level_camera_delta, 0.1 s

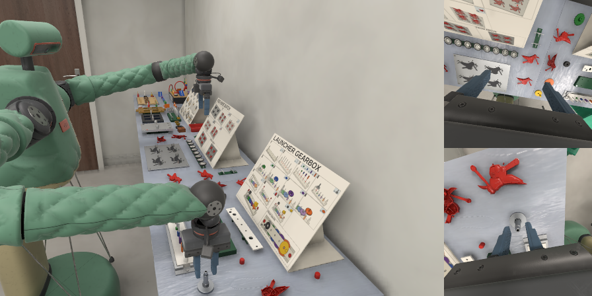R -25 554 553, 0 100 0, -95 0 -31, 31. L -74 313 1264, 0 100 0, 28 0 -96, 110. Base. Camera 613, 1 37 93, 100 -3 0

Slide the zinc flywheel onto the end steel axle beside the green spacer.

R501515500500500500500 L500500500 B500500500
